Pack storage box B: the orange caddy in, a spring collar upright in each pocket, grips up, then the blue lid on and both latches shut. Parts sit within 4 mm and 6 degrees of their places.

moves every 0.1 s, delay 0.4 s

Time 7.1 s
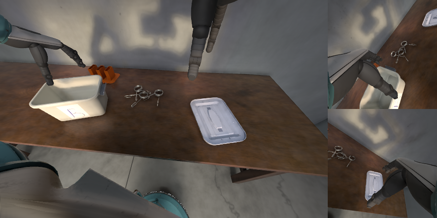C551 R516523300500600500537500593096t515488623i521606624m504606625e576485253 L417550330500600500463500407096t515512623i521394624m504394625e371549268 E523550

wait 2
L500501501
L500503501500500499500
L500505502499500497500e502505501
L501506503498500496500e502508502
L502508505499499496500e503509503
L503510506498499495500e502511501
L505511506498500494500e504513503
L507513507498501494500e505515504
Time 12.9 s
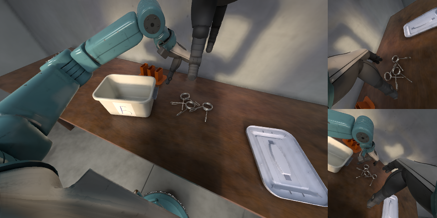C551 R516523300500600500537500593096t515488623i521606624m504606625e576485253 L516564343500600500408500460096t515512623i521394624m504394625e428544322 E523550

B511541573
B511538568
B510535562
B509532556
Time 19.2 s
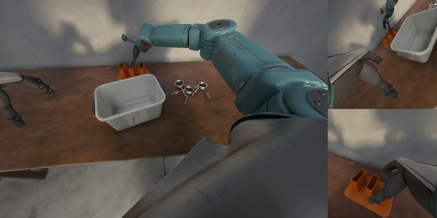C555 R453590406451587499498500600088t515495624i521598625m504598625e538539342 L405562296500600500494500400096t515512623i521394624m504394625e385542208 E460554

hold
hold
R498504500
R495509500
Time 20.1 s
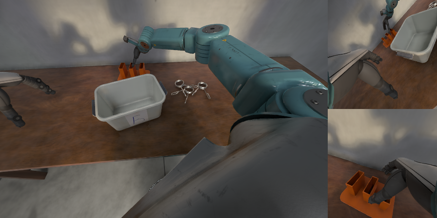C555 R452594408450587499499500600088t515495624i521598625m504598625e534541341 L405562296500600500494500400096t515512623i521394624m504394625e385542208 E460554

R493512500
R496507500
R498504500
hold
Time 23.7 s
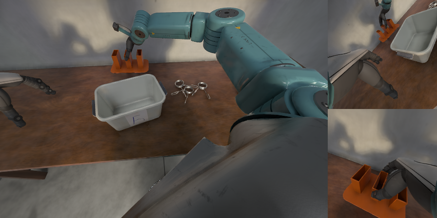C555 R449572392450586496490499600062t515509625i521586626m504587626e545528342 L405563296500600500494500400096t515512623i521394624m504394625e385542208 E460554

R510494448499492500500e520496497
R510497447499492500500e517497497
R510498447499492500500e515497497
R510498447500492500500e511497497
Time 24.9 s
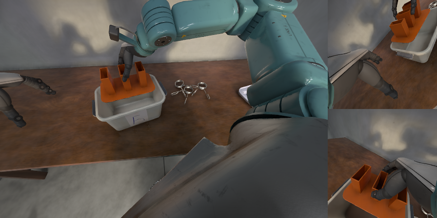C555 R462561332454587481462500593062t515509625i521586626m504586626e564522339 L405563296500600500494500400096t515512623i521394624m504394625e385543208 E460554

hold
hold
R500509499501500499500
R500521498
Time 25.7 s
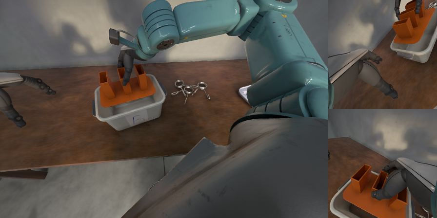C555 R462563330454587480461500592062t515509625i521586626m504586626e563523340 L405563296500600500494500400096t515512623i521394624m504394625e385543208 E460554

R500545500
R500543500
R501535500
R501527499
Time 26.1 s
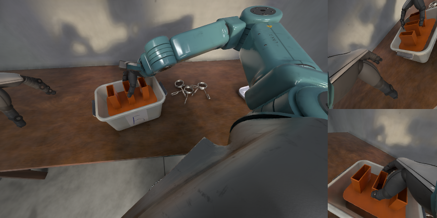C555 R462582330456587480460500592062t515509625i521586626m504586626e562533341 L405563296500600500494500400096t515512623i521394624m504394625e384543208 E460554

R500518500
R500511500
R501505500
R501502500
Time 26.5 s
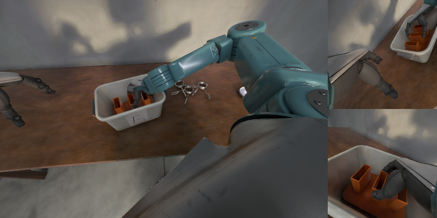C555 R462598329456587480460500592062t515509625i521586626m504586626e560540341 L405562296500600500494500400096t515512623i521394624m504394625e385542208 E460554

hold
hold
R500500500
hold
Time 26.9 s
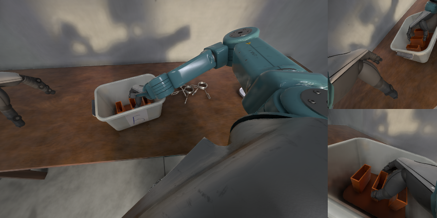C555 R462603329455587480460500592062t515509625i521586626m504586626e560542341 L405562296500600500494500400096t515512623i521394624m504394625e385542208 E460554

hold
Rt501513499i500492500m500495499
Rt499500500i500499500m500499500
Rt500499500i500501500m500501500
Rt500499500i500502500m500502500
Rt500499500i500502500m500503500
Rt500498500i500503500m500503500
Rt500491500i500508500m500508500
Ri500507500m500506500
Rt500494500
hold
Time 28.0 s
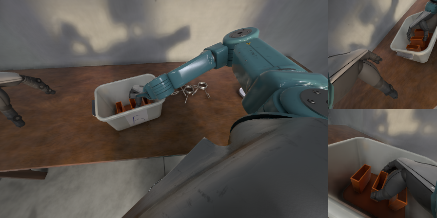C555 R462603329455587480460500592068t515506624i521589626m504589626e560542341 L405562296500600500494500400096t515512623i521394624m504394625e385542208 E460554

hold
hold
R504493502
R508484503
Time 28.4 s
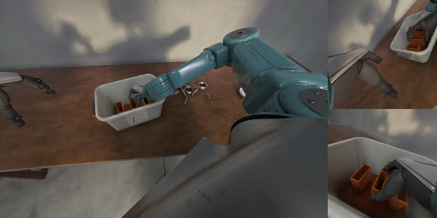C555 R462603329455587480460500592083t515498625i521596626m504595626e560542341 L405562296500600500494500400096t515512623i521394624m504394625e385542208 E460554

R510473504e515481498
R510464504e516478497
R506456503
R503453501
R500458500
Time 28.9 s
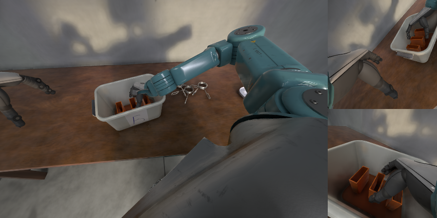C555 R465597331455587481460500592083t515498625i521596626m504595626e564538341 L405562296500600500494500400096t515512623i521394624m504394625e385542208 E460554

R500467500
R500478500
R500488500
R500496500
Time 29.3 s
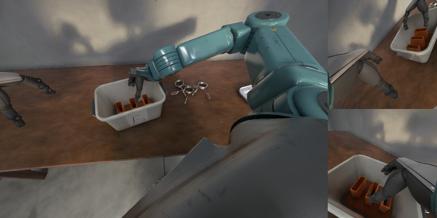C555 R467578331455587481460500592083t515498625i521596626m504595626e568530339 L405562296500600500494500400096t515512623i521394624m504394625e385542208 E460554

hold
hold
hold
hold
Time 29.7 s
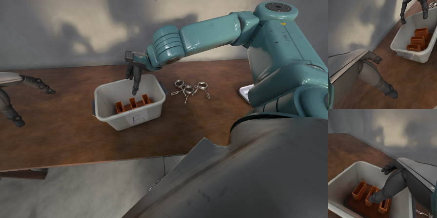C555 R467572331456587480460500592083t515498625i521596626m504595626e568527339 L405562296500600500494500400096t515512623i521394624m504394625e385542208 E460554

Rm500499500
Rt500498500i499503500m500486498
Rt500494499i497507499m501463484
Rt500492499i495508499m502452460
Rt500492498i495506498m502465454
Rt500495499m501484470
hold
Ri500501500m500499494
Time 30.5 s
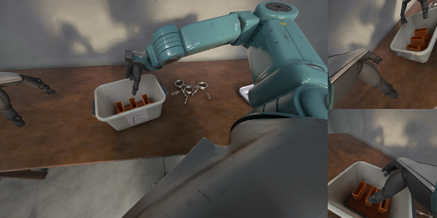C555 R467572331456587480460500592076t515494624i519601625m504569617e568527339 L405562296500600500494500400096t515512623i521394624m504394625e385542208 E460554

hold
hold
hold
R501498505497501502500t500505502i500495502
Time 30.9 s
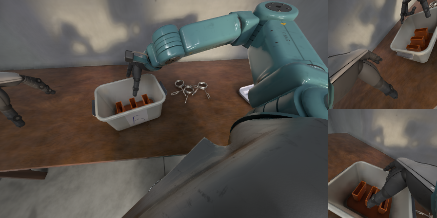C555 R467572331456587480460500592072t515487623i515605623m506543579e568527339 L405562296500600500494500400096t515512623i521394624m504394625e385542208 E460554

R504496511492503504500t500511502i500489502
R506495516488504507500t500512501i500489501
R508496519486505509500t500512500i500488500
R509497520484505510500t500508500i500490500
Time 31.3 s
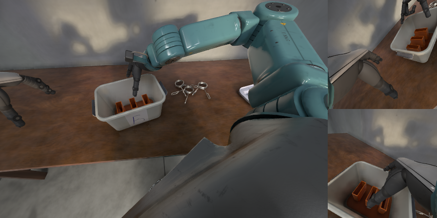C555 R467572331456587480460500592072t515488623i515606624m506544574e568527339 L405562296500600500494500400096t515512623i521394624m504394625e385542208 E460554

R509498520484506510500i500488500
R509499520485506511500t500503498i500488500
R509500520485506511500t500508499i500489500
R510501519485506511500t500511500i500488500
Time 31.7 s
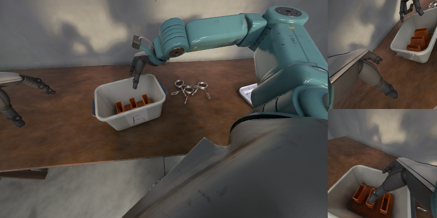C555 R469570338445577468465513593051t515502627i515591625m506544574e578531336 L405562296500600500494500400096t515512623i521394624m504394625e385542208 E460554

R510501518486507511500t500511500i500488500
R511502518486508511500t500511500i500488500
R511502517487508512500t500510500i500494500
R511502517487508512500t500510500i500494500
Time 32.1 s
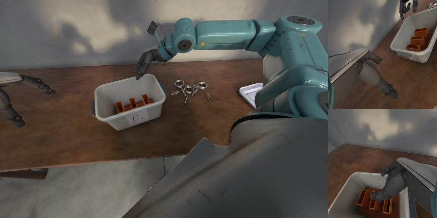C555 R472569346431559458470530591037t515508624i515577626m506543574e586534332 L405562296500600500494500400096t515512623i521394624m504394625e385542208 E460554

R511502517487509511500t500510500i500496500
R511502516488509511500t500502500i500497500
R511502515489510512500t500507498i501490497m500500499
R511501515489510512500t500502500i500499500m501500500
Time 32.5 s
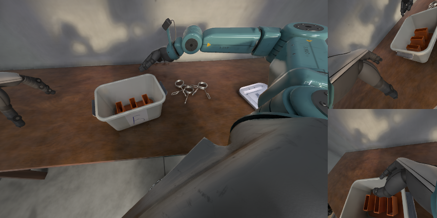C555 R476568353418537456473543586018t515521624i516565626m506543574e591536329 L405562296500600500494500400096t515512623i521394624m504394625e385542208 E460554

R510501515488511511500t500504500m500500501
R509500515488511511500t500502501m500500501
R509500514489511511500t500504499i500496499m500500499
R509499514490512511500t500502500i500501500m500500499
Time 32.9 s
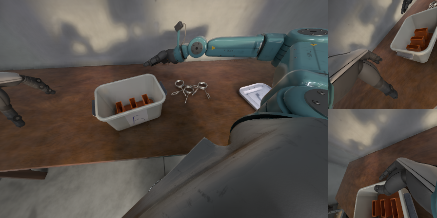C555 R480568361408515464477554581007t515529624i516558625m506543574e595537326 L405562296500600500494500400096t515512623i521394624m504394625e385542208 E460554

R508499514489513511500
R508499514489513510500m500500501
R508499514489513510500
R507499514490513509500
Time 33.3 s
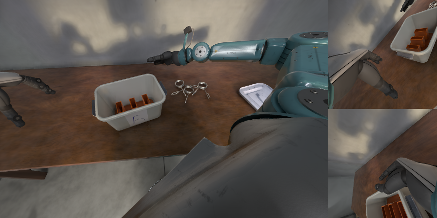C555 R484567367403495478480564574004t515532624i516559625m506543574e597538324 L405562296500600500494500400096t515512623i521394624m504394625e385542208 E460554

R506499514490513509500
R506499514489513508500e499502500
R506499514488514508500e499503499
R506500514488514507500e498503501
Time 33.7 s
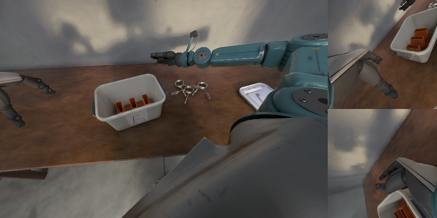C555 R487566374402478499483573567005t515532624i516561626m506543575e597539324 L405562296500600500494500400096t515512623i521394624m504394625e385542208 E460554

R505500513489514507500
R505500513489514507500
R505501512488514506500
R506502512487514505500
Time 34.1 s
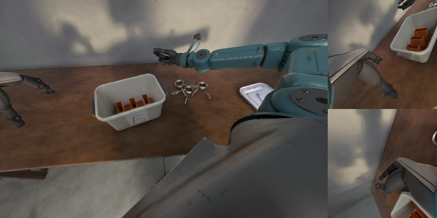C555 R490565381408469523487581557005t515532624i516561626m506543575e597540324 L405562296500600500494500400096t515512623i521394624m504394625e385542208 E460554

R507503511487514504500
R507504511487514504500
R507504510487514504500
R507505509486514503500
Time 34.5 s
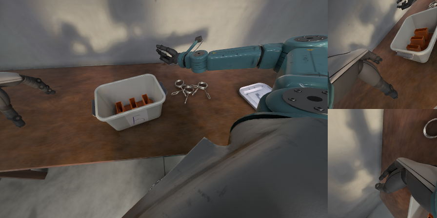C555 R492566388418467546489589545005t515532624i516561626m506543575e595540326 L405562296500600500494500400096t515512623i521394624m504394625e385542208 E460554

R507506507486513502500
R508507506485513501500
R509507506485513501500
R510507505485512501500
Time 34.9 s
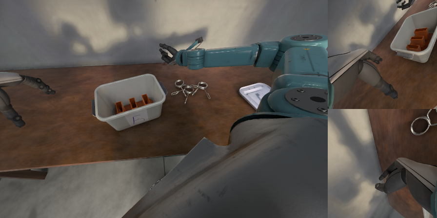C555 R496567393432474568492595529005t515532624i516561626m506543575e593540327 L405562296500600500494500400096t515512623i521394624m504394625e385542208 E460554

R510508504485511501500
R511509502484511500500
R511508501484512500500
R511508499484511500500
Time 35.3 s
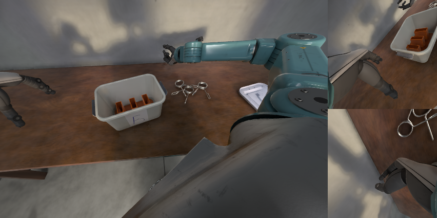C555 R500571396446490584494599508005t515532624i516561626m506543575e590540329 L405562296500600500494500400096t515512623i521394624m504394625e385542208 E460554

R512509498484510500500
R514509498483510499500
R514509497483510499500
R513509495483510500500
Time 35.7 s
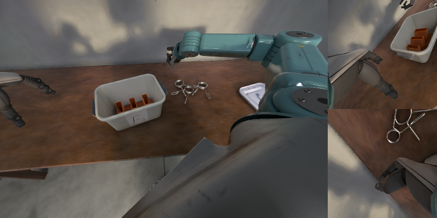C555 R505576397461510592493599486005t515532624i516561626m506543575e588539331 L405562296500600500494500400096t515512623i521394624m504394625e385542208 E460554

R514509494483509500500
R515509494483509499500
R515509494483509499500
R515510493482509500500
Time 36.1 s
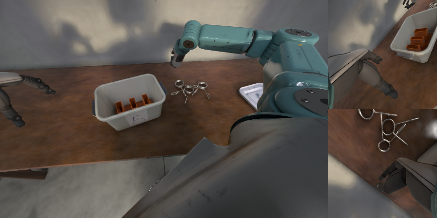C555 R511580397473530591491594466005t515532624i516561626m506543575e587539331 L405562296500600500494500400096t515512623i521394624m504394625e385542208 E460554

R516510492482508500500
R517509491482508500500
R517509490482508500500
R517509490483508500500
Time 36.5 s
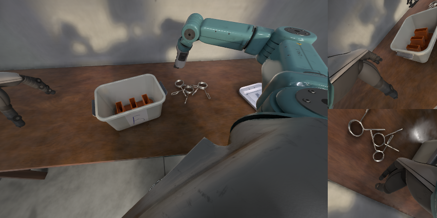C555 R518585393486555582485581443005t515532624i516561626m506543575e585538332 L405562296500600500494500400096t515512623i521394624m504394625e385542208 E460554

R518510490483508500500
R518510489482508500500
R518509489482508500500
R518509488482507500500
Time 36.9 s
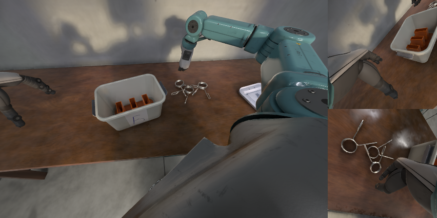C555 R526590389495575566477563426005t515532624i516561626m506543575e585538332 L405562296500600500494500400096t515512623i521394624m504394625e385542208 E460554

R518510487482507500500
R518510487482508501500
R518510487483508501500
R516509488485506500500
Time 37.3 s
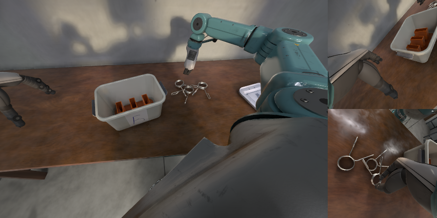C555 R534594383502590544468542415005t515532624i516561626m506543575e585539333 L405562296500600500494500400096t515512623i521394624m504394625e385542208 E460554

R512507490488504500500
R507504494492503500500
R504502497496502500500
hold
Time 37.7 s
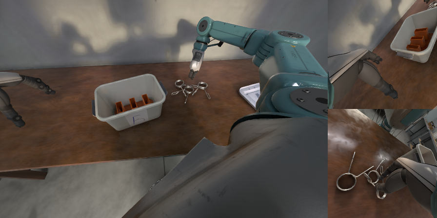C555 R542599377504598520458520411005t515532624i516561626m506543575e584541333 L405562296500600500494500400096t515512623i521394624m504394625e385542208 E460554

hold
R500500500
hold
hold
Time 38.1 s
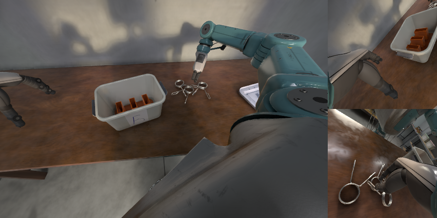C555 R545601374505599509455511411005t515532624i516561626m506543575e584542333 L405562296500600500494500400096t515512623i521394624m504394625e385542208 E460554

R501506500
R501512501
R500519501
R500522502
R500521501499500500500
R501517501e494502503
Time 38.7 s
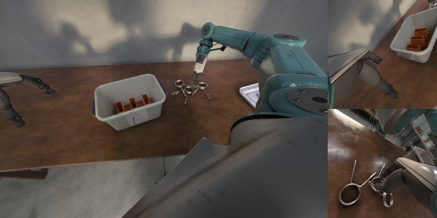C555 R545602374505599510455511411005t515532624i516561626m506543575e584542333 L405562296500600500494500400096t515512623i521394624m504394625e385542208 E460554

R500511501
R500505501
hold
hold
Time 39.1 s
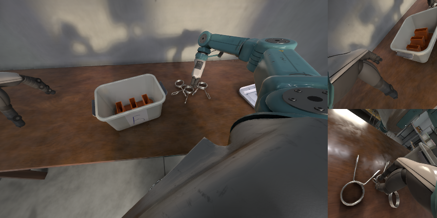C555 R545612374505600508455510411005t515532624i516561626m506543575e581545334 L405562296500600500494500400096t515512623i521394624m504394625e385542208 E460554

hold
Rt500505500i500495500
hold
Rt500505500i501494500
Rt500505500i501494500
Rt500504500i501494500
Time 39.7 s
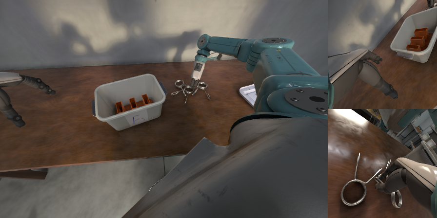C555 R545613375505600509455510411005t515532624i516561626m506543575e581545334 L405562296500600500494500400096t515512623i521394624m504394625e385542208 E460554

Rt500504500
Rt500501500i500496499
Rt500504498i500495498m500500498
Rt500505498m500500497
